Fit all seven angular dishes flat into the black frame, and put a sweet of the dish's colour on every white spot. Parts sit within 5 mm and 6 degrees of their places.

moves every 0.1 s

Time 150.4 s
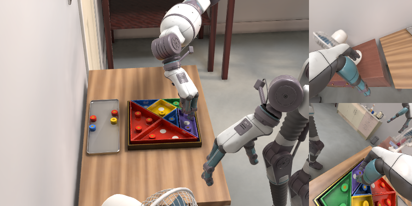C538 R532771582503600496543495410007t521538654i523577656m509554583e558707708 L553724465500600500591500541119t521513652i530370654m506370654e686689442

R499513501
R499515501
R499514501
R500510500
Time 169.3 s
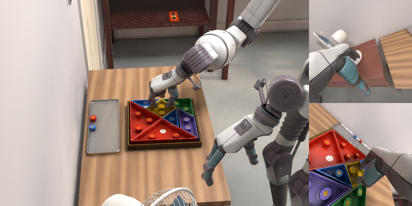C538 R509774600496598519400495502015t522533653i523582655m509555586e596743687 L553724465500600500591500541119t521513652i530370654m506370654e686689442

R493479499500498500500t500501500m500500503
R481484497500493500500
R469490495500487500500m500500503e474487507
R459495493500480500500t499500500m500500503e469481514
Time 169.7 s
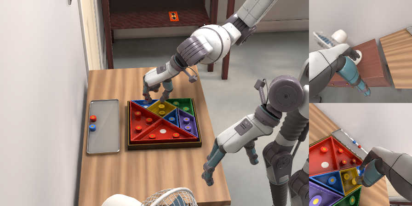C538 R501767599493598519400495493014t522534653i523582655m509554589e589740687 L554724465500600500591500541119t521513652i530370654m506370654e686689442

R455497492500474500500e468476519
R455498493500471501500m500500503e469473522
R458499494499470501500
R461501494499469501500
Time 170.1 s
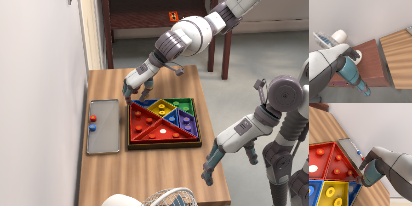C538 R483766596486598517411495454014t521534653i523582655m509554592e575730695 L553724465500600500591500541119t521513652i530370654m506370654e686689442

R461500494499468501500
R461500494499468501500
R460500494499468501500
R457502494499469500500
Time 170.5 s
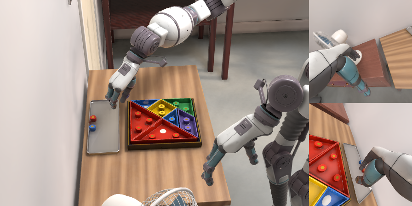C538 R466767593479597509441495420014t521534653i523582655m509554593e561716699 L553724465500600500591500541119t521513652i530370654m506370654e686689442

R455504494500471500500
R457508494500475501500
R462512494500480501500
R475515495499487500500
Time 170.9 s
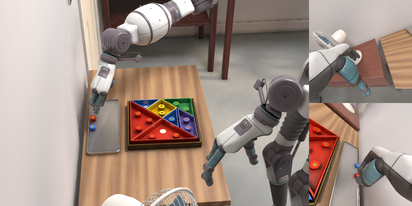C538 R448770590476597502474495404014t521534653i523582655m509554593e547708691 L553724465500600500591500541119t521513652i530370654m506370654e686689442

R487514497499493500500
R496509500
hold
hold
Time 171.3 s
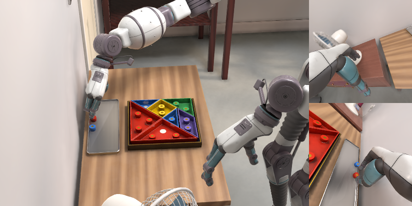C538 R445774589476597499480494402014t521534653i523582655m509554593e546708686 L553724465500600500591500541119t521513652i530370654m506370654e686689442

R500501500
Rt500499500i500501499
R499504499
R499507499501499500500i500501500
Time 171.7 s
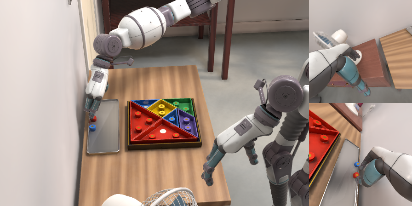C538 R445774589476597500480494402015t521533653i523582654m509554593e546708686 L553724465500600500591500541119t521513652i530370654m506370654e686689442

R500511500
R500512500
R500512500
R500509500
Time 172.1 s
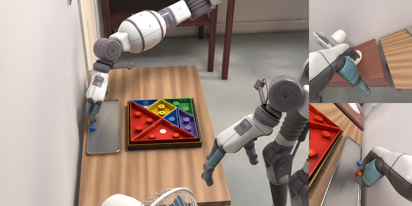C538 R445779589476597500481495402015t521533653i523583655m509554593e546710684 L553724465500600500591500541119t521513652i530370654m506370654e686689442

R500505500
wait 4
R500501500
Rt501500500
hold
hold
Rt500503500i500496500
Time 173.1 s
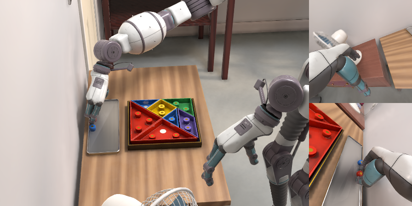C538 R445780589476597500480495402015t521533653i523583655m509554593e546710684 L553724465500600500591500541119t521513652i530370654m506370654e686689442

Rt500504500i500495500
Ri501494500
Rt501504500i501494500
Rt501504500i501494500
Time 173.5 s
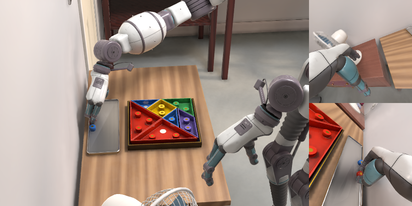C538 R445780589476597500480496402009t520536653i524577655m509554593e546710684 L553724465500600500591500541119t521513652i530370654m506370654e686689442

Rt501501500i500498500
Rt501504499i500496498m500500498
Rt501505499m500499496
R500497500t501507499i501494499
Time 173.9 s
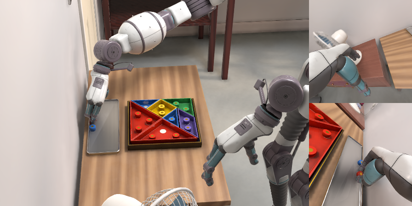C538 R445780589476597500480496402008t521537653i524576655m509554590e546710684 L553724465500600500591500541119t521513652i530370654m506370654e686689442

R500491500i501494499m500500496
R502482499500501501500t501505499i501494499m500500496
R507476498500503500500t501504499i501495499
R519478494500507500500m500501498
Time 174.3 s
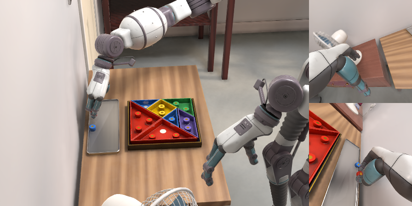C538 R447772588476597501477495403007t521537653i524575655m509554586e546709687 L553724465500600500591500541119t521513652i530370654m506370654e686689442

R533483489500513500500t501505499
R544491486500519500500
R548495484500524500500
R547498483500527500500
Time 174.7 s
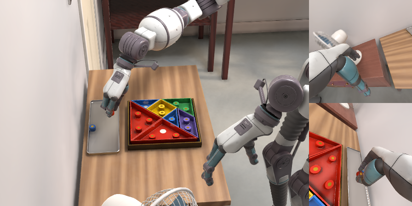C538 R465769583477597508450496413008t521537653i524576656m509555585e554713693 L553724465500600500591500541119t521513652i530370654m506370654e686689442

R546500483500529500500
R545500483500531500500t501506498i501494498m500500499
R545501484500531500500
R546500484501530501500t501506499m500500498
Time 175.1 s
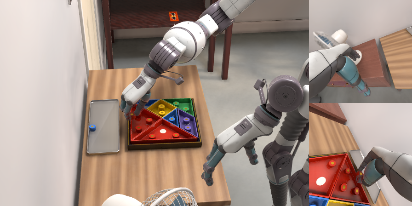C538 R484769577483597516418495443008t521537653i524575655m509555584e567728686 L553724465500600500591500541119t521513652i530370654m506370654e686689442

R549501484502530501500
R549502483501527500500
R546503484501521500500
R538505487502515499500
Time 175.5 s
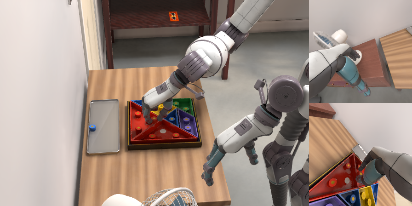C538 R504769571489597521403494474008t521537653i524575655m509555583e579741671 L553724465500600500591500541119t521513652i530370654m506370654e686689442

R528506490502509499500
R517506494502504499500
Rt501505499i500495499
Ri500496499m500500501
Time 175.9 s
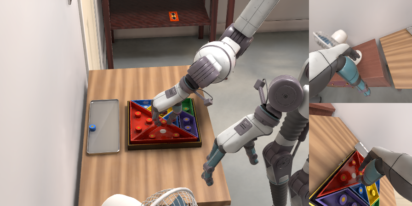C538 R510770569491597523402495480008t521537653i524575655m509555583e584744666 L553724465500600500591500541119t521513652i530370654m506370654e686689442

hold
Rm500500502
R500502499500501500500
R500505498500502500500
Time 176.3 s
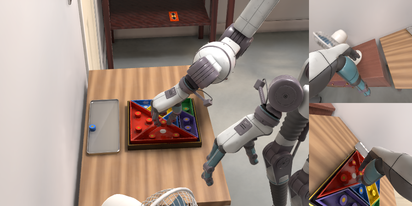C538 R510771568491597523402495481008t521537653i524576655m509555585e584744665 L553724465500600500591500541119t521513652i530370654m506370654e686689442

R500509498500503500500
R499513499500503500500
R500514500500503500500
R500512500
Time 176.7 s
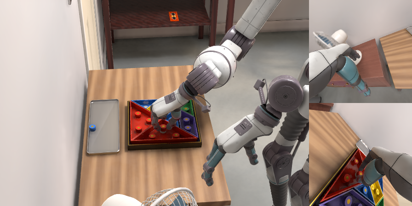C538 R510776568492597524401496485008t521537653i524576655m509555585e586745663 L553724465500600500591500541119t521513652i530370654m506370654e686689442

R500508500
hold
R500501500
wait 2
R500501500t500503499i500497499
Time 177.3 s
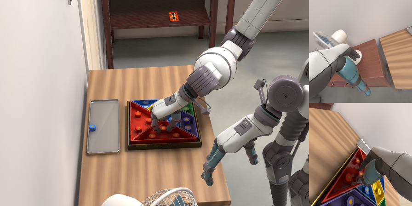C538 R510778568492597524401496485008t521537653i524576655m509555585e586746663 L553724465500600500591500541119t521513652i530370654m506370654e686689442

Rt500501500i500499500
Rt500499500i500501500
hold
Rt500498500i500501500
Ri500501500
R500500500t500494500i499505500
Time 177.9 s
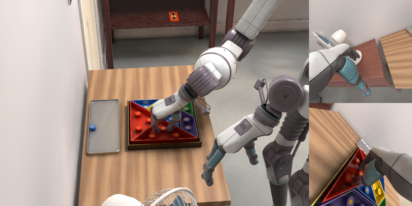C538 R510778568492597524401496485011t521536653i524578655m509555585e587746663 L553724465500600500591500541119t521513652i530370654m506370654e686689442

R500498500t501493500i499506499m500500503
R500492500t501494500m500498505
R500485500t501499500i500502500m500498505
R498479500t500502500m500500504
